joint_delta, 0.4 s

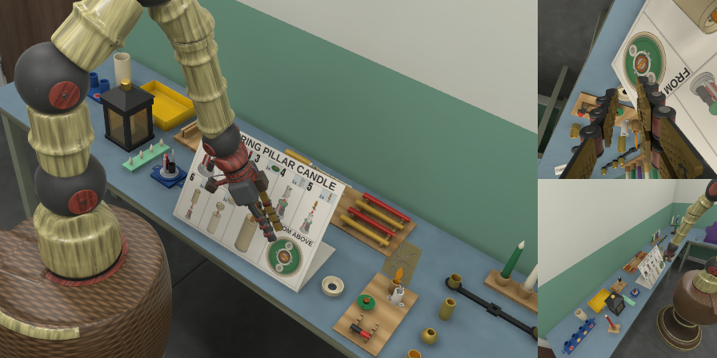R joints 35 0 38 126 -105 20 143, 321 -316 173, 9 -46 -88, 97 24 -3, 21. Torso joints 248. Base. Camera -626 -565 1183, 73 21 -66, 35 -93 9

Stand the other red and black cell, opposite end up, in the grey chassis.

R594558580369470552542500 B500500500
